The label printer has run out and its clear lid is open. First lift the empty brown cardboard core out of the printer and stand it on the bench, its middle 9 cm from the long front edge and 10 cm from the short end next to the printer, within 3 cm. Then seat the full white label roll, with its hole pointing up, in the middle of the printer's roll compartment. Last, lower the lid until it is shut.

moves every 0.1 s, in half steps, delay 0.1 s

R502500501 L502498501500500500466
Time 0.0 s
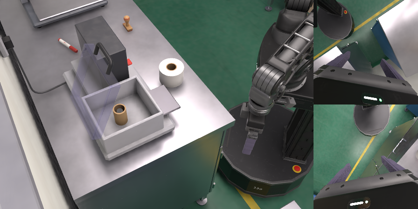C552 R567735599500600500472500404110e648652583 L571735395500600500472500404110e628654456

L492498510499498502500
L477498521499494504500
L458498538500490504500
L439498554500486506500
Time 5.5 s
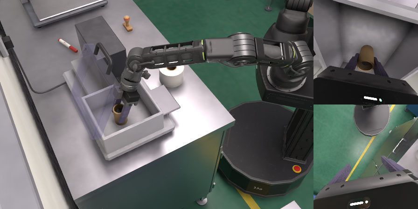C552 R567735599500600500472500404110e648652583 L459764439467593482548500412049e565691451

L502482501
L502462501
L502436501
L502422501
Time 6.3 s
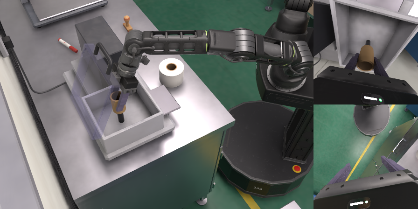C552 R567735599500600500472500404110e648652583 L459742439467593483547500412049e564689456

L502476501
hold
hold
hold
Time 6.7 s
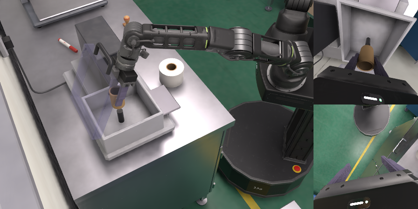C552 R567735599500600500472500404110e648652583 L458738439468593482547499412049e564690457

hold
L521496508500498500500
L544494514500494500500
L571492522500492500500e569428471
L589492530502490501500
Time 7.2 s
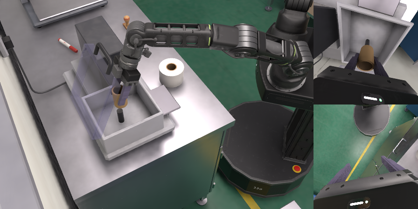C552 R566735599500600500472500404110e648652583 L464738441468593481550499413049e573679453

L601494534503488499500
L605496533501486498500
L605498533501486498500
L605500533501486496500
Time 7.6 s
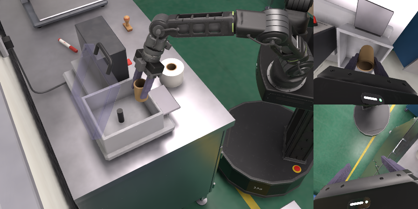C552 R567735599500600500472500404110e648652583 L486737448469592478558500418049e593664452

L604508531501484496500
L603520528501484498500
L598532522501482498500
L597544515501480496500
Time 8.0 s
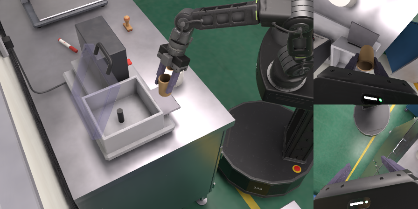C552 R567735599500600500472500404110e648652583 L508741454471592475567500426049e609657453

L592552511501480496500
L591556509501480498500
L591558509501480498500
L587560507501480498500
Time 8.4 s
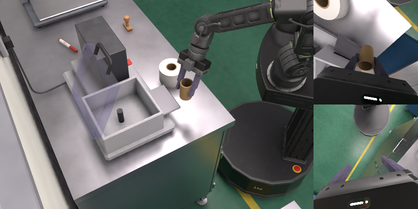C552 R567735599500600500472500404110e648652583 L527753456476593471578500437049e619655454

L578566508500482500500
L566572508500486500500
L539570504501492498500
L515562501501496498500
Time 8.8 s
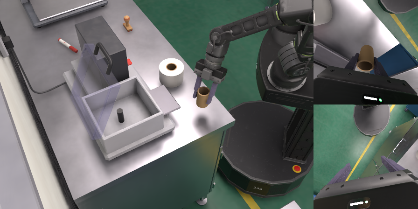C552 R567735599500600500472500404110e648652583 L543768458480593468585500447049e619655454

L503548499
L502534501500500500517
L502518501
L502506501
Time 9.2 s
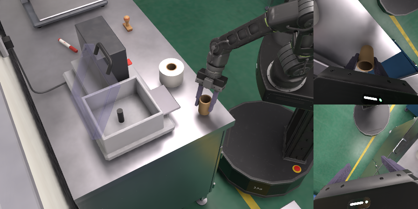C552 R567735599500600500472500404110e648652583 L543778458482593468585499448049e611657453

L502500501
hold
hold
hold
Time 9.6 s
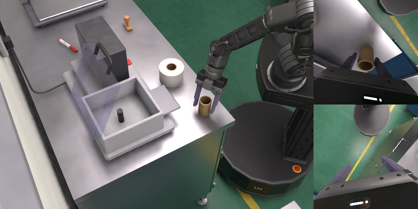C552 R567735599500600500472500404110e648652583 L543778458481593468585499448066e611657453

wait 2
L502480501
L502460501
L502436501
L502420501500500500492
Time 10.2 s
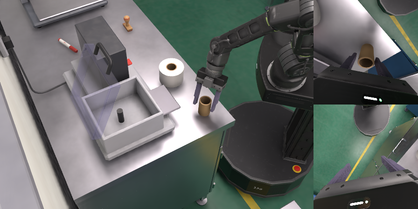C552 R567735599500600500472500404110e648652583 L543773458481593468585499447066e618655454

L494416517
L482428536503500499500
L469458559
L458488576503500497500
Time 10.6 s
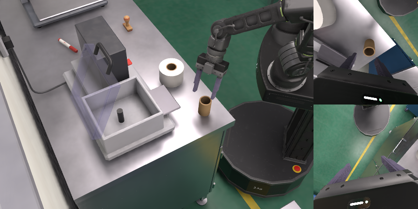C552 R567735599500600500472500404110e648652583 L540756464481593469585500447064e621654455

L452502587505500498500
L452504587504500500500
L454502587504500500500
L457502586504500500500
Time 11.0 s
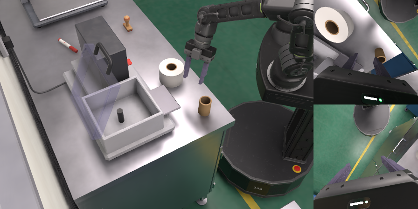C552 R567735599500600500472500404110e648652583 L530756482483594472585500448058e602658457

L458502582504502500500e423530516
L461502575504502500500
L471502555
L481500538502500501500
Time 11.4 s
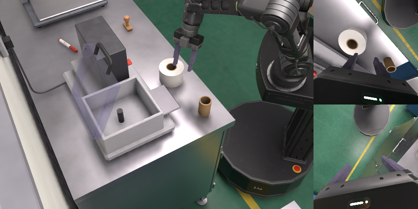C552 R567735599500600500472500404110e648652583 L521757499484595475585500447058e587664461

L491498518
L498498506
hold
L502498501
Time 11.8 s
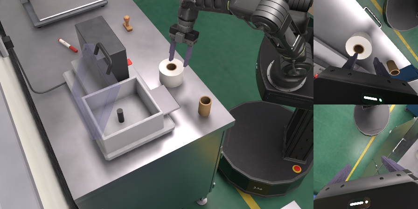C552 R567735599500600500472500404110e648652583 L519757503484596475585500447058e585665462

hold
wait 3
L500518500
L500538500
L500544500
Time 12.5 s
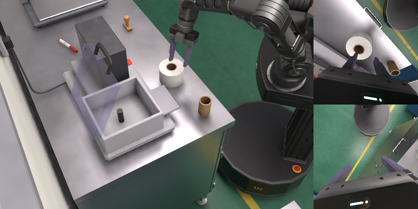C552 R567735599500600500472500404110e648652583 L519760503484596475585500447058e584666463

L502542501
L502536501
L503526499500500500460
L503514499500500500460
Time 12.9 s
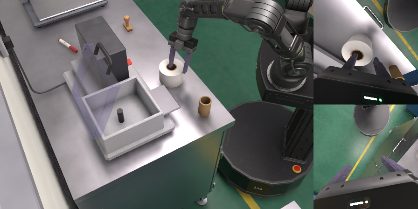C552 R567735599500600500472500404110e648652583 L518769503484596475585500447058e581669463

L502506501502500501460
hold
L501498498500500500460
L501498498500500500460
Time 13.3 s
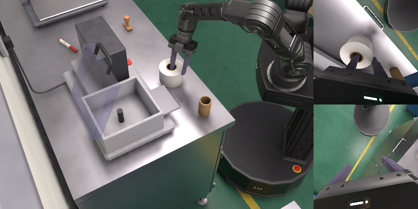C552 R567735599500600500472500404110e648652583 L519770503484596476585500447039e581669463

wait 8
L500500500
hold
hold
L503482499
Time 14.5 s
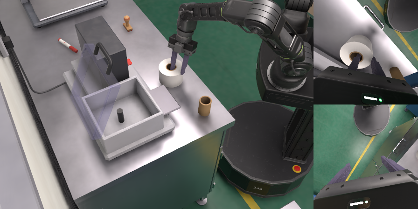C552 R567735599500600500472500404110e648652583 L518770503485596476585500447038e580669463

L503464499
L501446503
L502440501499500502500
L502446501
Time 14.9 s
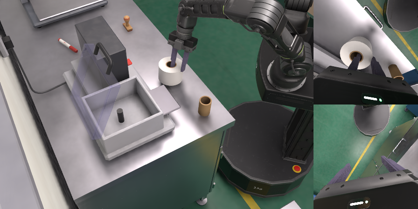C552 R567735599500600500472500404110e648652583 L518762503485596475585500447038e584666463

L502456501
L502474501
hold
hold
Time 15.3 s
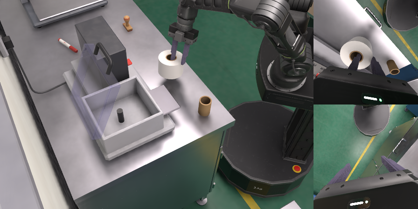C552 R567735599500600500472500404110e648652583 L518755503485596475585500447038e586665463

L500478494499502502500
L499456485499506502500
L498436471499510502500
L494424459499514502500
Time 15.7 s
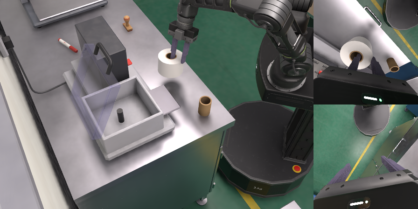C552 R567735599500600500472500404110e648652583 L518750501484595475583500445038e590663461

L491418445499518502500
L489424434499522504500
L485438422497524503500
L481452414497524503500
